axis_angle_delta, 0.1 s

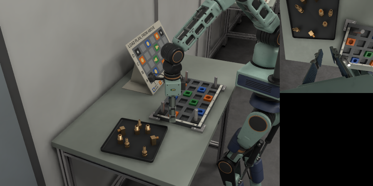R 189 533 117, -1 -2 -100, 65 -76 1, 32. Base. Camera -430 1372 871, 59 -62 -53, -74 -67 -4

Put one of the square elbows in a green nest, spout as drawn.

position: 1.7 5.5 -1.7; rotation: 0.05 0.02 1.00 14.5
base: 0.0 0.0 0.0
